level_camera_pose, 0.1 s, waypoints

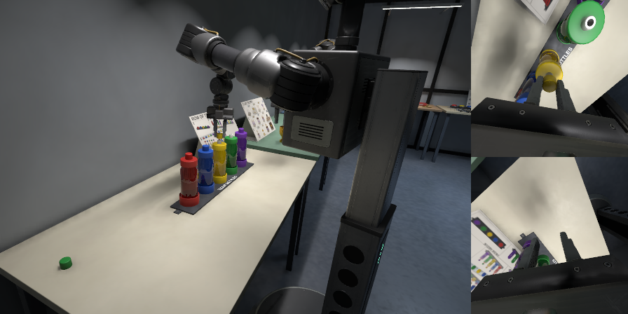R 246 285 1331, 0 100 0, 71 0 -71, 42. L -56 306 1116, -1 100 0, 100 1 -10, 26. Base. Camera 537, 2 34 94, 100 -4 0
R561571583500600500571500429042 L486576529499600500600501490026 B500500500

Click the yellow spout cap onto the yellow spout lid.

L486582529501600500599499489016
